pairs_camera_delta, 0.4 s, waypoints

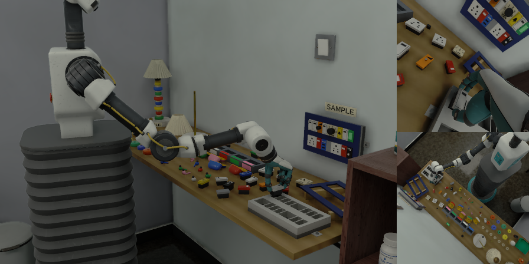R 279 195 1556, 0 96 27, 85 -15 51, 43, tips 15 17 124, 23 75 125, 6 75 125, -10 43 55, -22 42 50. Base. Camera 682, -1 -96 -27

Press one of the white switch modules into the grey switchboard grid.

position x=+0 y=+10 z=+3 grip=-14 thumb thumb_x=+1 thumb_y=+19 thumb_z=-4 index index_x=-1 index_y=-10 index_z=-2 middle middle_x=+0 middle_y=-10 middle_z=-3 ring ring_x=+0 ring_y=+0 ring_z=+0 little little_x=+1 little_y=-1 little_z=+1
